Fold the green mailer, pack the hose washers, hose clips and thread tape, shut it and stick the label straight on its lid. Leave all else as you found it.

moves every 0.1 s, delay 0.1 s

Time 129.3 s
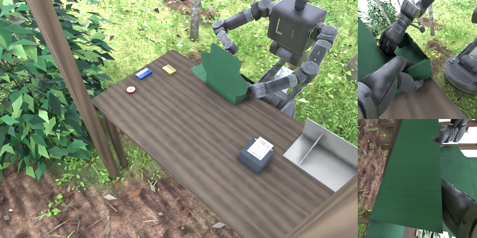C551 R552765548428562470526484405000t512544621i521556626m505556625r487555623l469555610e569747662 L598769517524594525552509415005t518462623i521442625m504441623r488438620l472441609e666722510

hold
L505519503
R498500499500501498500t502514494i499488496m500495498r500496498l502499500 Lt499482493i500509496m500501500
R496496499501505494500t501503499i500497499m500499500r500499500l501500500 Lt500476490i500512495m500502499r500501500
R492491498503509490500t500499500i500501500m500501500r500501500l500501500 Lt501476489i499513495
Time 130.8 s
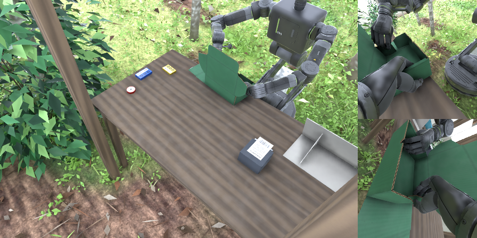C551 R548760554464590475536489407014t513534623i522563626m505563625r488563621l470564610e564735661 L598769517524594525552509415004t519459622i521441625m504442623r488439620l472441609e666722510

R517500518501487493500t501496501r499502501
R524500522500493495500t501496501i500503500m500503500r500502501l501503500
R525498524499501495500t501497500i500503500m500503500r500502500l501503500
R521495522497509493500
R514493519496516491500t500496500i500504500m500504500r500503500l500503500
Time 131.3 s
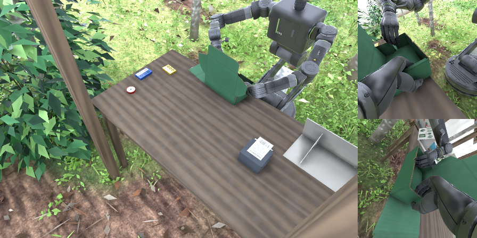C551 R558760563479593470551484415026t515527625i521567626m504567625r488568622l472570609e565737670 L598769517524594525552509415004t519459622i521440625m504442623r488439620l472441609e666722510

R508493517495519490500t500497500i500502500m500502500e504497531
R506493516495521489500t500495500i500504500m500504500r500505500l500504500
R506493515495521489500t500497500i500502500m500502500r500502500l500502500
R506492515494521489500t500495500i500505500m500505500r500505500l500505500
R506491515494521489500t500498500i500502500m500502500r500502500l500502500
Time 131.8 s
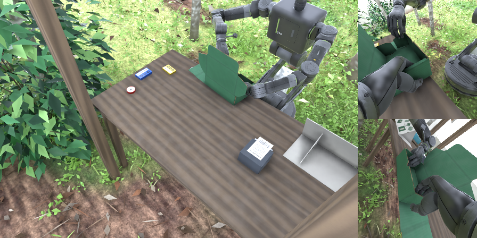C551 R564756573485593467517470406036t515521624i521572626m504572625r488573622l472575609e568736686 L598769517524594525552509415004t519459622i521441625m504442623r488439620l472441609e666723510

R506492516495521489500t500494500i500505500m500505500r500505500l500506500
R506493516495521489500t500498500i500502500m500502500r500502500l500502500 L506518502
R506493515495521489500t500494500i500506500m500506500r500506500l500506500 L506515502504497493500t500480491i499514495r500501500
R506492515494521489500t500498500i500502500m500502500r500502500l500502500 L507511502t499483493i499512496m500501500
R506492515495521489500t500494500i500506500m500506500r500506500l500505500 L507507503504496494500t499486494i500510496m500500501
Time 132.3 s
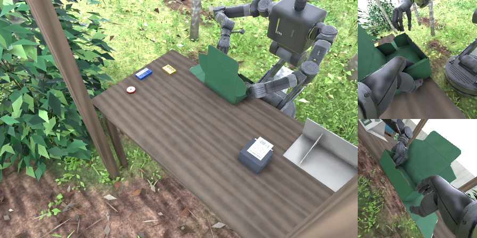C551 R567752582490592462475460412047t515516624i521578626m504578626r488579622l472581610e572737697 L598769517524594525553509416004t518460622i521441625m504442623r488439620l472441609e667723509

R504492514495521489500t500498500i500502500m500502500r500502500l500502500 L507503504503496495500t500491497i500506498
R497492510495521489500t500494500i500506500m500506500r500506500l501505500 L507499504503496496500t501498499i500502499m500501499
R489496506494520491500t500497500i500502500m500502500r500502500l501502500 L506495504503496497500t501500500i500499500m500500499r500499500l500499500
R484504505493520493500t500494500i500505500m500505500r500505500l500504499 L504493503t501500500m500499499r500498500l500498500
R482516508491519497500t500497500 L503493502501498499500l500499500
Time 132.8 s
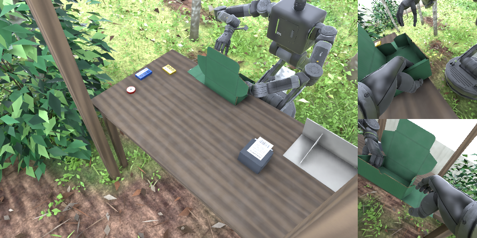C551 R566748588491589456438460432060t515509625i521585626m504585626r487585622l473588610e575739701 L599768518525593527558509419007t518461623i520439625m504441623r488440620l472441609e671723507

R484533514488518502500t500497500i500503500m500503500r500503500 L502493502t500500499i500499500m500499500r500498500l500499500
R490545520486517506500t500498500i500502500m500502500r500502500e533526526 L502494502t500503499i500497500m500496500r500496500l500496500
R500548526486516508500e541529529 L502494502500500500500t499511500i500493499m500492501r500493501l500492500
R508543531486516510500t500498500m500501500r500501500e548531527 L502494501t498508501i500496500m500495501r500497501
R515533533487515510500m500501500e552530525 L501495501t498510501i500495500m500493501r500495501l501492500
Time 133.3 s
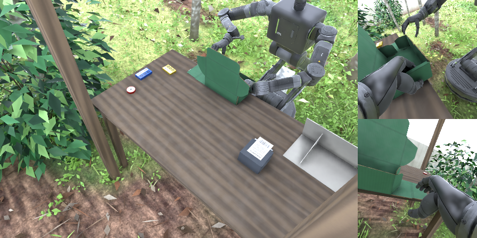C551 R559764595473578443423447464069t515505625i521589626m504589626r487589622l472590609e588750710 L599765519525593528559509420015t518466622i521435625m504436623r488434621l472436609e673722506

R516526531488514510500i500501500m500501500r500501500l501501500e551527519 L501494501t498507501m500495501l501494500
R507529521489512509500e544527508 L500489501499500501500t499506501i500496500r500496500l500495500
R496536511492510508500m500501500r500501500l500502499 L500482500497500502500t499504501i500497500m500498501r500497500l500496500
R487536500495507506500 L499475500496500502500t499505500i500496500m500497500r500496500l500496500
R483529493496504505500t501499500 L498472501496499502500m500497500e503483497
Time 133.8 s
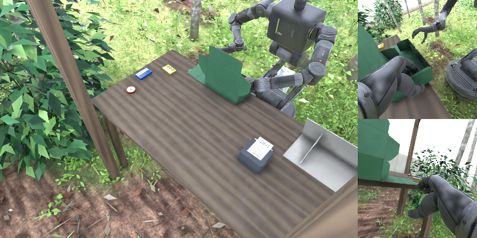C551 R562780608448559438428431494071t514504625i521590626m504590626r487590622l473591608e611764717 L599759519523593527559508420034t515477624i521429625m504429625r488428622l472426610e673720505

R481517488498502503500 L495474503496498502500t500505500i500495500m500495500r500495500l500495500e501483498
R481506486t500499500 L491479505495496503500t500503500i500497500m500497500r500497500l500497500
R483500487 L484486508495494503500t500505500i500495500m500495500r500495500l500495500
R486499489 L480490510495492503500t500503500i500498500m500497500r500497500l500498500
L478494512495491504500t500506500i500495500m500495500r500494500l500495500
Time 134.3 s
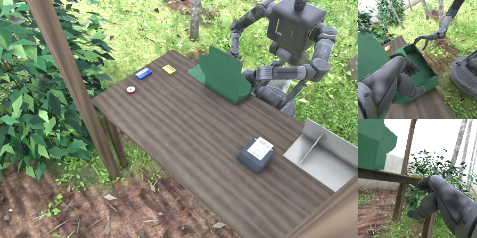C551 R552788602443554438432427499072t515503625i521590626m504590626r487591622l473589609e612772709 L595748521518596520563504423046t515484624i521423625m504423625r488422622l472420610e674712504

R498499498 L478497511494490504500t500503500i500497500m500498500r500497500l500498500
L481504510495492503500t500506500i500494500m500494500r500494500l501497500
L486512508496494502500t500502500i500498500m500498500r500498500l500498500
L492524506498496502500t500506500i500494500m500494500r500494500l500494499e498508501
L496532503t500502500i500498500m500498500r500498500l500497500
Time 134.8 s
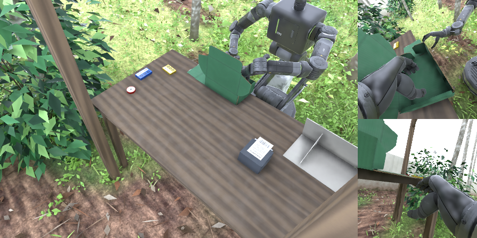C551 R550788601443554438431427499072t515503625i521590626m504590625r487591622l473589609e611773707 L584749526511599513574501432059t515490624i521416625m504416625r488415622l473415610e670711506

L499535501t500506500i500494500m500494500r500495500l500495499
L500534502t500502500i500498500m500498500r500498500l500498500
L501527501t500504500i500497500m500496500r500497500l500497499
L501522501m500498500r500498500
L501516500
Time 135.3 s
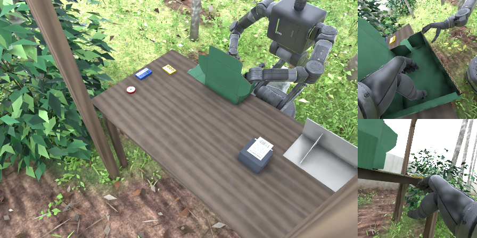C551 R550789600443555438431427499072t515503625i521590626m504590626r487591622l473589609e612773707 L582765527509599513575502433069t515495624i521411625m504411625r488411622l472409609e671719507

L501512500i500499500
L501505500
hold
hold
Lt501499500m500499501
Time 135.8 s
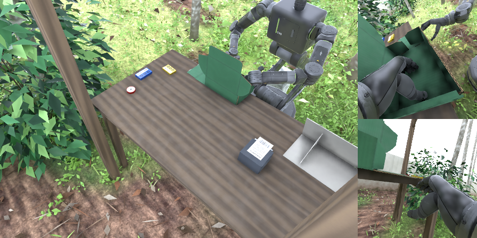C551 R550789601443554438431427499072t515503625i521590626m504590625r487591622l473589609e612773707 L582770527509599513575502433073t515498624i521409625m504410625r488409622l472407608e670722507

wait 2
L502506500m499498501
L502508500t500499501
L502510500
L502512500
Lm499497501
hold
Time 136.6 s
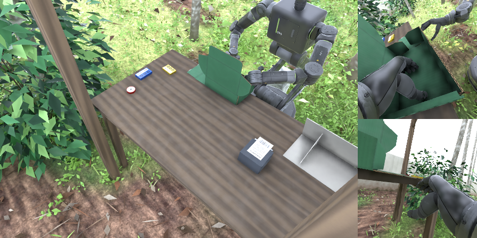C551 R550788601443554438431427499072t515503625i521590626m504590626r487591622l473589609e612773707 L582770527508599512575502433073t515498625i521409625m504411625r488409622l472407608e670722507

Lt500498500m499496501
hold
Lt500497500
R501499500500501500500 Lm499495501
L502512499 B500497503
R502500500500501500500 L501512499501501499500 B500494506
R503500501500502500500 L500512499500502498500 B500490510
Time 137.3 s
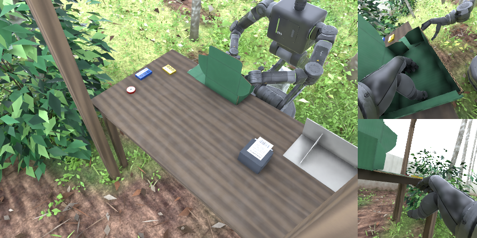C551 R550788601443554439432427499072t515503625i521590626m504590625r487591622l473589609e612773707 L582770527508599512575502434073t515497624i521409625m505409625r488409622l472407608e670722507

R504500502500503500500 L499512500501503499500m498496501 B499488512
R504500502500503500500 L499512499501503499500t500498500 B499486514
R505500502500503500500 L500512499500503499500 B499486514
R506500501500503500500e502502499 L500512499500503499500 B500485515
R505500501500502500500e502502499 L499512499501503498500 B500486514
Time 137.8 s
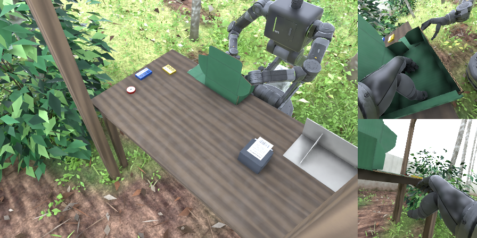C551 R550788601442554439432427500072t515503625i521590626m504590625r487591622l473589609e607774708 L582770527508599512575502433073t515498624i521409625m504409625r488409622l472407608e670722513

R504499500500502500500e503503499 L499512499501503498500t501497501 B499487513
R503500500500502500500 Lm498495502 B499490510
R503500500500502500500 L501512499500501499500 B500492508
R502500500 B500495505
Lt501496500
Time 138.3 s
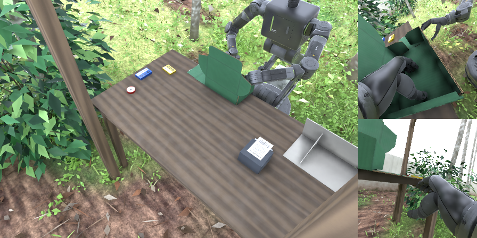C551 R550788601443554438432427500072t515503625i521590626m504590625r487591622l473589609e602776709 L582770528508599512575502434073t515498624i521409625m504410625r488409622l472407608e669722518

L502514500t501495500
L502514500m498493501
hold
hold
R504489503502497498500i500502500 L501514500501500498500m499494502
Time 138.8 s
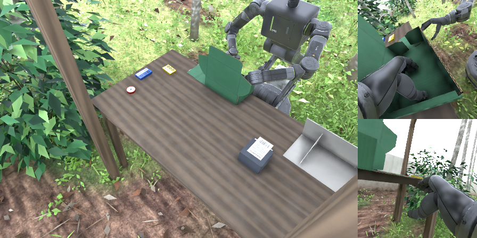C551 R550788601443554438432427500072t515503625i521590626m504590625r487591622l473589609e602776709 L582770527508599512575502434073t514497624i521409625m504409625r488409622l472407608e669722519

R510476506503493497500t500502500m500499500l499503499
R514465507504490496500t500506500i500499500m500498500 Lt502495501
R514463504506488494500t501500500i500502500m501500500e470467520
R509469490508487493500t500498500i500500499m500501500l500503499e462470504 Lm498493501
R503477474510487492500t500495500i500501500m500503500r500502500l500504499
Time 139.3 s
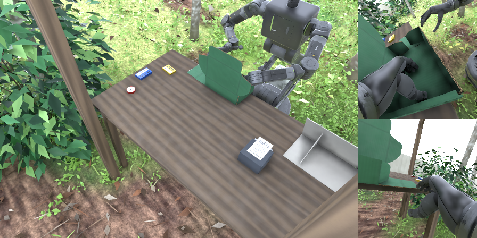C551 R556774603457562435428433484070t515505625i521592626m504590626r487591622l473590609e594766717 L582770527508599512575503434073t515497624i521409625m504410626r488409622l472407608e669723519

R502479462512487492500i500501500
R505479457513487491500t500497500i500502500m500503500r500503500l500503499
R506483458512488492500
R505488461510490493500m500501500r500501500
R505493467506494496500 L501513501
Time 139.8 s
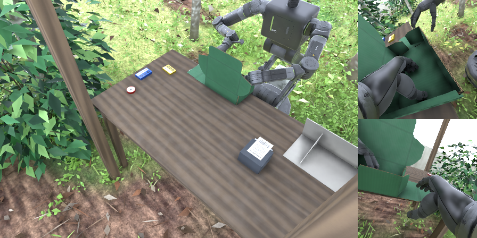C551 R559765585480579442426449456078t515500625i521593626m504593626r487594622l473595607e575761701 L582770527508599512575502434073t515497624i521409625m504409625r488409622l472407608e669722519

R507496473503497498500e493505468
R508499478e498507474
R508499481
R507500484
R505499486
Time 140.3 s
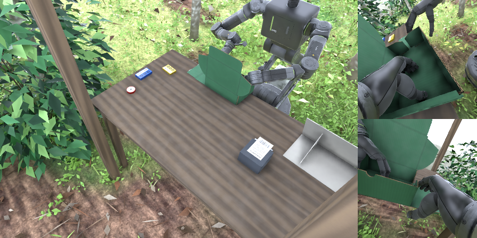C551 R563764572485582445427453451078t515500625i521593626m504593626r487594622l473595607e571764684 L582770527508599512575502434073t515497624i521409625m504409625r488409622l472407608e669722519

R503500492 Lm497493501
R500500499
R494499512
R488499525499501500500t500501500i500499500m500499500r500499500l500499500
R486503538496503502500t500503500 Lm497493501
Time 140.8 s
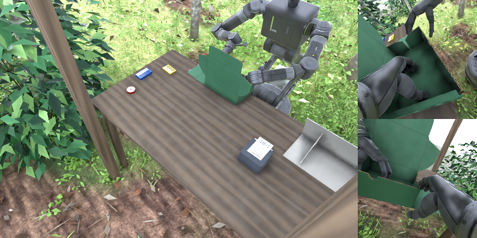C551 R563764573484582445427453451078t515500625i521593626m504593626r487594622l473595607e571765682 L582770527508599512575502433073t515497624i521409625m504409625r488409622l472407608e668722519

R487507546493506504500t500501500m500498500l500499500e511488559 Lt501495500
R490515549490510506500t500502500i500499500m500499500r500498500l500499501e523492560 Lm498493501
R493520546488512508500t500507500i500496500m500498499r500498500e534500553
R497523543487512509500t499500500i500501500m500500499r500498500e542505546
R499525539488512509500t500505500i500497500m500497500e543507537 Lt501495501
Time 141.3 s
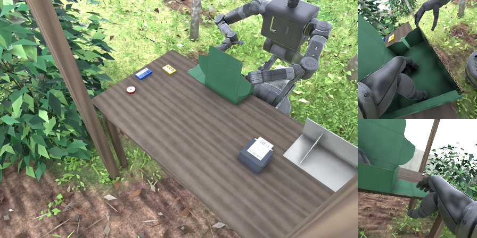C551 R557769596468570436426439470070t515505625i521590626m504591625r487592622l473593608e580761710 L582770527508599512575502434074t515497624i521409625m503409625r488409622l472407608e669722519

R494532526490511508500t500498500i500500499m500500501
R488540511492509506500t500498500i500499500 Lm499494501
R484539498494506505500i500501500m500501500 Lt501495501
R482530491496504504500
R481517485e500514481
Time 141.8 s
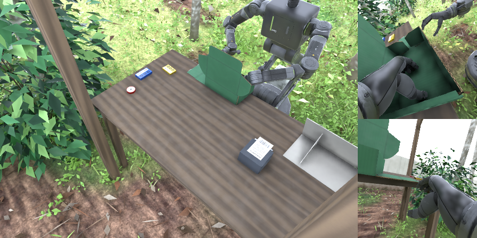C551 R552785604451555433431428491072t515503625i521590625m504591625r487591622l473593608e599769718 L582770527508599512575502434073t515497625i521409625m504408625r488409622l472407608e669722519

R481508482e492510481 Lm499495501
R483501483e491507483 Lt500496500i500502500m500499500
R486500487e494505487 Lt500493500i500504500m500502500
R492499493e496502492 Lt500493500
R497500497e499501497 Lt500493500i500501500
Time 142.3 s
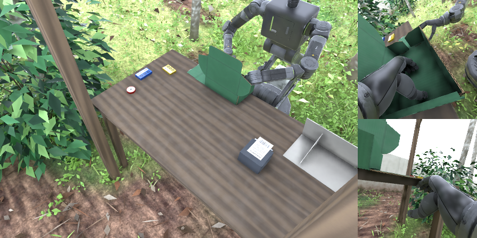C551 R544788597449554433432427493072t515503625i521590625m504591625r487591622l473593608e597774709 L582770527509599512575501434073t515498624i521412625m504409624r488409622l472407608e668722519

Re500500499 L503513500t500494500i500499500
Lt500495500i500498500
R500498500 Lt500496501m500500501
R500488500
R499476500501499498500 Lt500497501i500499500
R500465500503497497500e477481508
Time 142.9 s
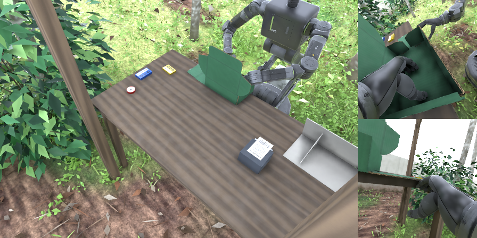C551 R543786597450554433432427493072t515503625i521590625m504591625r487591622l473593608e596773709 L581770527509599512575501434073t515499624i521411625m504410624r488409622l472407608e668722519

R501458499505495495500e468472509
R503455497507493492500i500501500e462465507 Li500499500
R506454494509491490500e458458504 Lt500497500
R508458492512488490500t500503500i500499500m500499500
R509460491513486490500t501507500i500496500m500498500r500499500l500499500
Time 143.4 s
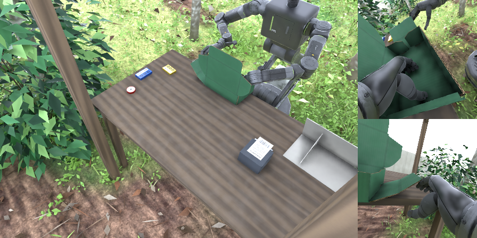C551 R545765596465567435425438477072t515503625i521590626m504591625r487591622l473593608e580759712 L581770528509599512575501434074t515499624i521410625m504410624r488409622l472407608e668722519

R510465489514485491500t501511500i500494500m500496500
R511470488514483493500t500506500i500496500r500499500
R511473487513482495500t499495500i501503500m499500500
R509475486513482496500t499493500i501505500m500501500r500499500l500497501
R509477485512481497500i501505500 L503513500
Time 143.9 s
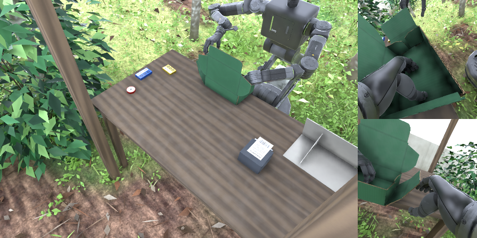C551 R551749591491584447430457443063t515508625i521586626m504588625r487590622l473591608e564738708 L581770527508599512575502434074t515499624i521410625m504410624r488409622l472407608e668722519

R509480484511480499500i500503499
R509485484510479502500
R509488484509478504500
R508491485508479504500
R507492484507479504500
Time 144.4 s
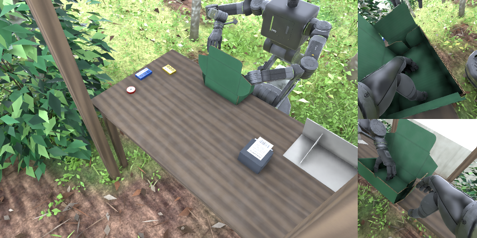C551 R556741584506593464457470415068t515505625i521589625m504588625r487589622l473589609e557733697 L581770528508599512575502434074t516499624i521410625m504410624r488409622l472407608e668722519

R506493486506482504500i501500501
R506494489505485503500
R504496493503491502500
hold
hold
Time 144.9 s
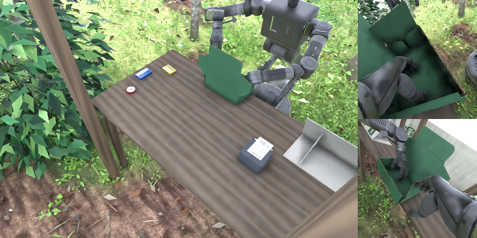C551 R558738580509596474482476405068t515505625i521589626m504588625r487589622l473589609e554731686 L581770527508599512575502434074t516499624i521410625m505410624r488409622l472407608e668722519

hold
Ri500499500
hold
R500500498
R500501498
hold
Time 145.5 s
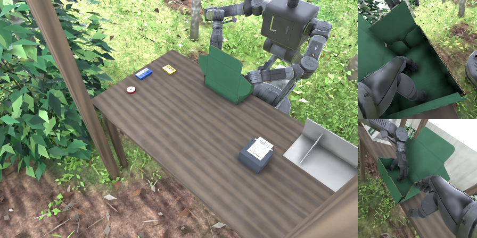C551 R558738580509596474481476405068t515505625i521588626m504588625r487589622l473589609e553731686 L581770528508599512575502434074t516499624i521410625m505410624r488409622l472407608e668722519

hold
Ri500501499
hold
R501500496500494501500
R501500493500488502500
R500501489499482503500i501501500
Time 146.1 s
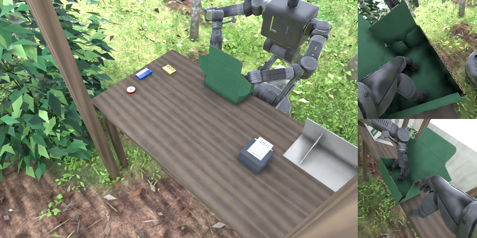C551 R558739579509596474487476404068t515505625i521588625m504588625r487589622l473589609e553732685 L581770528508599512575502434075t516499624i521410625m505410624r488409622l472407608e668722519

R501501488499479503500
R501502487499477504500i501501501
R501502487499476503500
R501504486498476502500
R501506486497476500500
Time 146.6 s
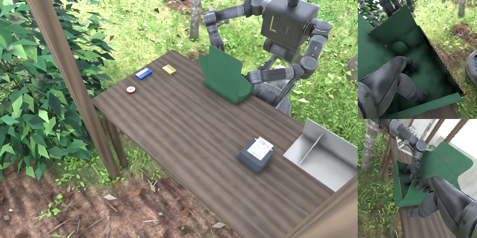C551 R558740574513596477521474406067t515505625i521588626m504588625r487589622l473589609e553733676 L581770528508599512575502434075t516500624i521410625m505410624r488409622l472407608e668722519

R501508486497477498500i500503500
R501510485497477496500i500502500r500499500l500502500
R502514483498478495500t501502500i500499500m500499500
R503519482499479494500t501507500i500497500m500498500r500498500l500499500
R505525483502483494500t501514500i500494500m500495500
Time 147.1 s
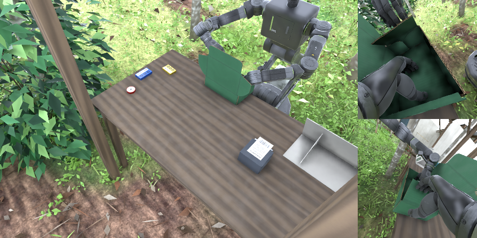C551 R559745566529594480558466426065t515506625i521586626m504587625r487588622l473590609e554736659 L581770528508599512575502434075t516500624i521410625m505410624r488409622l472407608e668722519

R505529485505487495500t501516499i500491500m500495500r500496500l500496500
R504528489508492498500t501516498i500490499m500493500l500498500
R502525492509495501500t499495500i500501500m500498501r500498500l500497500
R502520494509498502500i500504500m500498501r500496500l500497500
R502516496508499503500t498497500i500502500m499496500r500494500l500495500
